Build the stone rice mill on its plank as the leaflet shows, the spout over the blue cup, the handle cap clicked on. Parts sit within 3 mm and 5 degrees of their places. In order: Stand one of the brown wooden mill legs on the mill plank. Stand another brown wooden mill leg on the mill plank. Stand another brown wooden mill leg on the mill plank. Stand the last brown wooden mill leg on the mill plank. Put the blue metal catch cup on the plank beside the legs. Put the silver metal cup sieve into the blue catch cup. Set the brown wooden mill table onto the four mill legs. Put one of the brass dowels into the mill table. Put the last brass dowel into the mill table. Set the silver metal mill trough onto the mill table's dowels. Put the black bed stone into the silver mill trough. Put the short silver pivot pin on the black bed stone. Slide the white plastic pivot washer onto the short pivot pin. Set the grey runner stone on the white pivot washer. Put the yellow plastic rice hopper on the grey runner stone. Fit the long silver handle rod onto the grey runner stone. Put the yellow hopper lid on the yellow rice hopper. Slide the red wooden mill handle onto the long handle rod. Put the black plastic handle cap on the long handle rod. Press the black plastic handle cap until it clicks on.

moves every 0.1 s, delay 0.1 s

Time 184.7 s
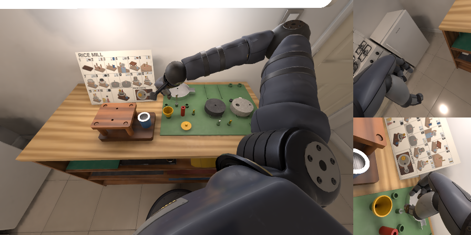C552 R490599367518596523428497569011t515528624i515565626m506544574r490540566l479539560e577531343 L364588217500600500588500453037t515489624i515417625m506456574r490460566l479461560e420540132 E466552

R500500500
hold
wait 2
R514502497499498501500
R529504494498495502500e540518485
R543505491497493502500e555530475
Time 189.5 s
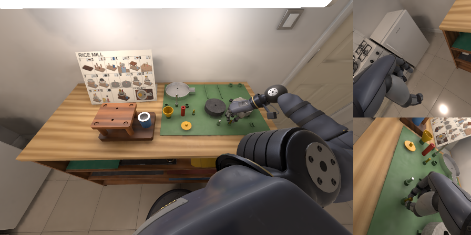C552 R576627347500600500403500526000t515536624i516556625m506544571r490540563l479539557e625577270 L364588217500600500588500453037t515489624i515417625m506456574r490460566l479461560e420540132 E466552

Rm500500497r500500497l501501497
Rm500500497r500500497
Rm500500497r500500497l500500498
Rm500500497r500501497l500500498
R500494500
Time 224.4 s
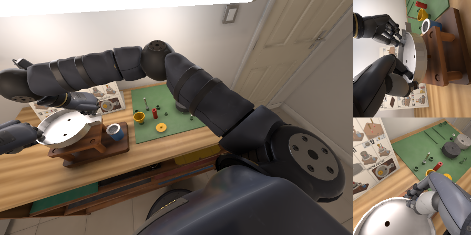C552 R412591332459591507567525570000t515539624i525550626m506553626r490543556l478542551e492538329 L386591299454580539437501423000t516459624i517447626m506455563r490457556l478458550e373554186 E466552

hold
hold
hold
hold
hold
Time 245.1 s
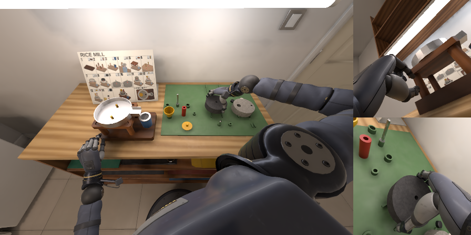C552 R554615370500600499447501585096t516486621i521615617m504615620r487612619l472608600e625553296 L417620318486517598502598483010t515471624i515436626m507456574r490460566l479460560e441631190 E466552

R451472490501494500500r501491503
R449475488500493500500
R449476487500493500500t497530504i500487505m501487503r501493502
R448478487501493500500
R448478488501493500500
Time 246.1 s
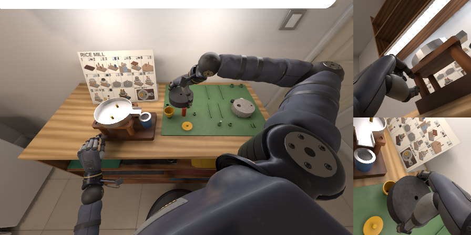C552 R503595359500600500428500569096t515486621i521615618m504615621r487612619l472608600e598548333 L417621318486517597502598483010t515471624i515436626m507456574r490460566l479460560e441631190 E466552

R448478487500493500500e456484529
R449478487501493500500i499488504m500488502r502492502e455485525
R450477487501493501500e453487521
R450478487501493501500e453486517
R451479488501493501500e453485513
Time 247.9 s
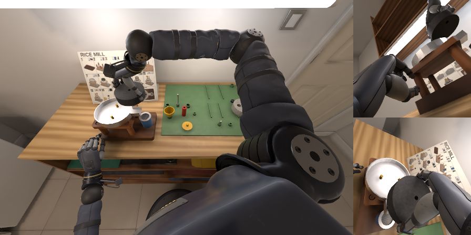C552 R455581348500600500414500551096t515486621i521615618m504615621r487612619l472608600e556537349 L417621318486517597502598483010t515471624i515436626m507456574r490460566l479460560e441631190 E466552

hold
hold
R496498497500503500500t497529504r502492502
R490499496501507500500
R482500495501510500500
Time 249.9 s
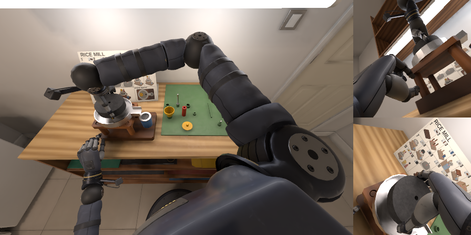C552 R430593343501600501451499587096t515486621i521615618m504615621r487611619l472608600e519538345 L417621318486517598502598483010t515471624i515436626m507456574r490460566l479460560e441631190 E466552

R500500499
R501502499
R501502499500501501500
R500502499
R500502499
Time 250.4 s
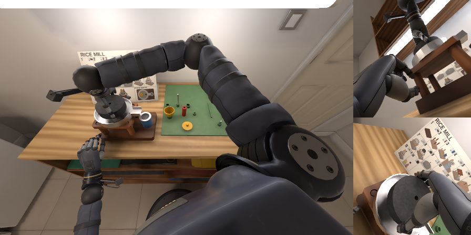C552 R430595343500600501451499587096t515486621i521615617m504615621r487611619l472608600e519540345 L417621318486517598502598483010t515471624i515436626m507456574r490460566l479460560e441631190 E466552

R500502499
R501501499
R501501499
R501501499
R500501499
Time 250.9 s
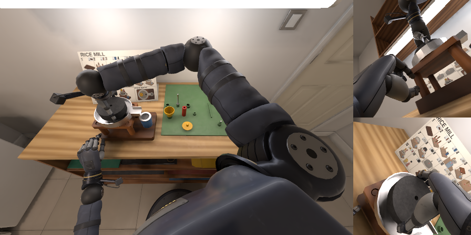C552 R429599343500600501451499587096t515486621i521615617m504615621r487611619l472608600e519541345 L417621318486517598502598483010t515471624i515436626m507456574r490460566l479460560e441631190 E466552

R500501499
R500501499
R501501499
R501501499
R501501499
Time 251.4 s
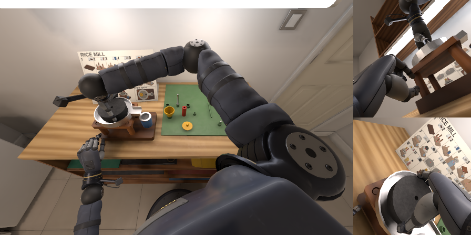C552 R429601343500600501451499587096t515486621i521615617m504615621r487611619l472608600e519543346 L417621318486517598502598483010t515471624i515436626m507456574r490460566l479460560e441631190 E466552

Rt497528504i499491504r502489503
hold
hold
R500502500t498514503i500495502m500493502r501494502
R500502501t500501500i500499500m501500500r500500501
R499501502t500499499i500501499m500502499r500502499l500501499e498497499
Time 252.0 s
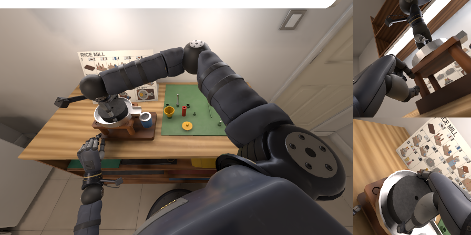C552 R429601344500600501451499587096t515485621i521616617m504615621r487612619l472608600e518543346 L417620318486517598502598483010t515471624i515436626m507456574r490460566l479460560e441631191 E466552

Rt500497499i500503498m500503498r500503498l500503498
R499501502t498497499i500504497m500504497l500504497
R499499502t500497498m500504497r500504497l500505496
R500490502t503498498i500500499
R500479501t502499499i500497502l500502498
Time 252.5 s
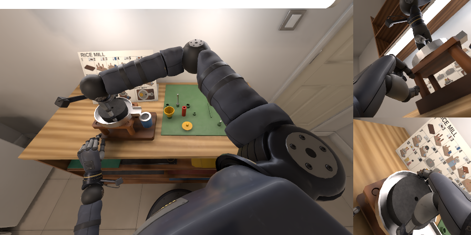C552 R429600344500600501451499587096t516480618i521619614m504620617r487617616l472611597e518542346 L417621318486517598502598483010t515471624i515436626m507456574r490460566l479460560e441631191 E466552

R500476500t499500499i500496503
R500480500t498498499i500498502r500502498l499504497
R500489500t496496498i500501500r501504497l500504496
Rt500495498i500502499l500504496
R500500500i500503499l499504496
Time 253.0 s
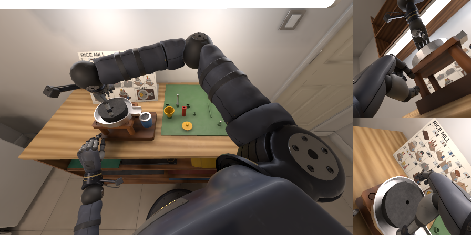C552 R429592344500600501451499587096t514475615i521618616m504621617r488621613l473613596e519538345 L417621318486517598502598483010t515471624i515436626m507456574r490460566l479460560e441631191 E466552

Rl499503497
hold
Rl499503497
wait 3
R500500500i499499500m500498500
Rt500502502i498496503m500483503r500491503l499502499
Rt502507505i496492506m500446493r500457504l500481510
Rt501511507i495488507m501433472r501427479l504444506
Rt500511506i496489505m502447458r502434454l507428478
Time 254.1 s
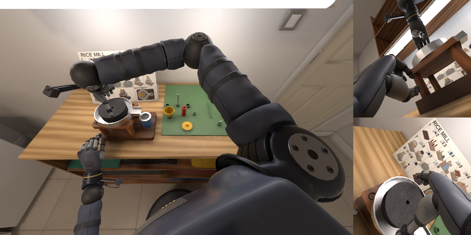C552 R429592344500600501451499587096t516478619i518615620m504581616r488591618l472602602e519538345 L417621318486517598502598483010t515471624i515436626m507456574r490460566l479460560e441631191 E466552

Rm502476466r502466456l506450455
Rr501494476l503482461
Rm500499494r501499491l500498485
Rm500500498r500500495l501500498
Rr500500498l500500498
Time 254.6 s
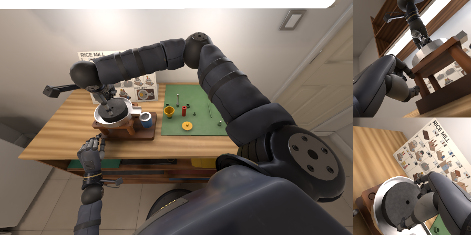C552 R429592344500600501451499587072t516488623i515606623m506544574r490540567l479538562e519538345 L417621318486517598502598483010t515471624i515436626m507456574r490460566l479460560e441631191 E466552

R500500500r500500499l501500498
Rl500500498
R503496500500499500500t500511502i500487502 L495499498499499500500
R510485500500497500500t500517502i500482502l500501499 L485496495496497499500
R521479501500495500500i500484501e524486505 L473492491493495498500
R538485501500493500500t499510500i500488500 L464490487490493498500
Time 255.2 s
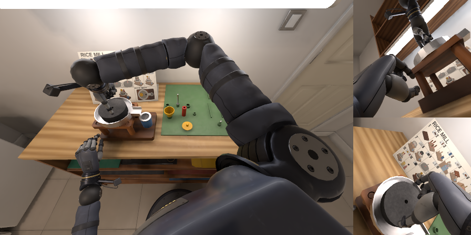C552 R433587345500600502448499585049t516503625i515589625m506544574r490540566l479539560e524535346 L411619316483523596505597478010t515471624i515436626m507456574r490460566l479460560e440630188 E466552

R551497501500492500500t499509499i500488500 L459488483488492498500
R557505502499491500500t500510499i500488500 L457486480487491497500
R557510502499491499500t500511500i500488500 L456486479486490496500
R556512501499491499500t500511500i500488500e563507499 L457486477486490495500
R555512501500491499500t500510500i500495500 L459486474486489495500
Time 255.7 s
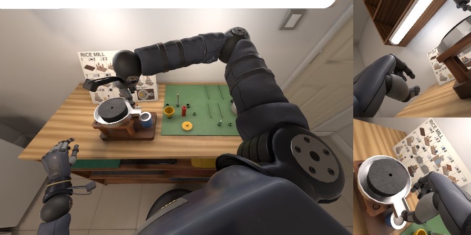C552 R461589345500600501435499576025t515517625i515571626m506544574r490540566l479539559e556538350 L387613305471547583516589456010t515471624i515436626m507456574r490460566l479460560e429625179 E466552

R555512501500491500500t500509500i500495500 L463486472486489495500
R556513501499491500500t500501500i500495499r500500499 L466486471486489494500e475482483
R556512502499491499500t501510497i502484496m500500498r500500498l500500499 L469486470486489493500e473479482
R555512502500491499500t500504500i500499500m500500501r500500499l500499500 L472486468487489492500e476478483
R555512501500491499500t501510498i501494498m500500499l500500499 L475486466487490492500e478477483
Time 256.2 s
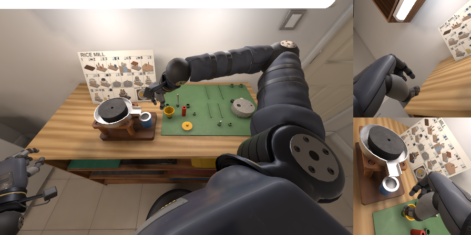C552 R491596346500600501423499564007t516529623i516558624m506544573r490540565l479539559e591545338 L369607288463569562536572441010t515471624i515436626m507456574r490460566l479460560e416615170 E466552

R555512501499491500500t499497501i498507502m500500501r500500501l500500501 L478486464487490492500e478475483
R555512501499491500500t500498501i499505501 L481486463487490491500
R556512501500491500500t499497501 L484486462488489491500
R556512502500491499500 L487487460488489490500
R555512502500491499500 L490487458488490490500
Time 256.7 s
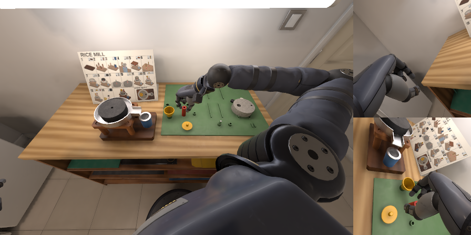C552 R518602346499600501414499552011t515528624i515565625m506544574r490540566l478539560e619553310 L360601270466585540556553436010t515471624i515436626m507456574r490460566l479460560e406601161 E466552

R555512502500490499500e526509445 L493487456489490489500
R555512502500490499500e519510449 L496488455489490489500
R556512502499490499500e514510454 L499488453489490488500
R554514502500491500500 L502487452490490488500
R550519501500491500500 L505488452491490488500
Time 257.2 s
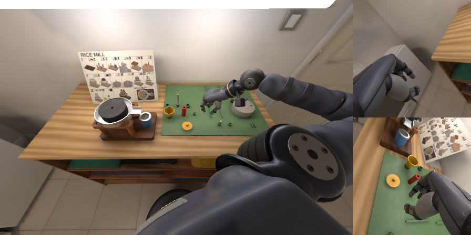C552 R550609347499600500406499535011t515528624i515565625m506544574r490540566l478539560e628558283 L358594242481597515577524441010t515471624i515436626m507456574r490460566l479460560e406594154 E466552

R542522501500492499500 L506489453491490489500
R527524501500494499500 L508490455492491489500
R513520501500497499500 L508492460493493490500
R504511501 L507494469495494492500e504496494
Re500503500 L505496479497496494500e504493492
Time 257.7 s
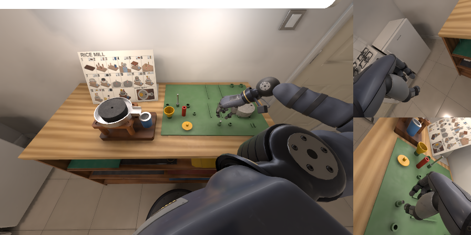C552 R563619347500600500404500527011t515528624i515565625m506544574r490540566l478539560e629558278 L363589221497600502587504451010t515471624i515436626m507456574r490460566l479460560e409593150 E466552

L502499490
L500500497
hold
hold
hold
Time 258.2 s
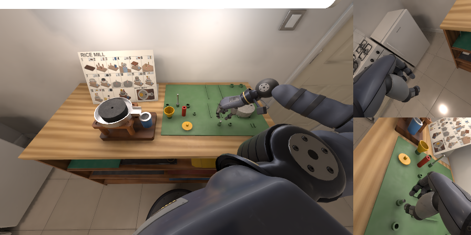C552 R563619347500600500404500527011t515528624i515565625m506544574r490540566l478539560e629559278 L364588217500600501588500453010t515471624i515436626m507456574r490460566l479460560e410592149 E466552

R500509499500499500500
R499518498
R499519499
R500515500
R500508500
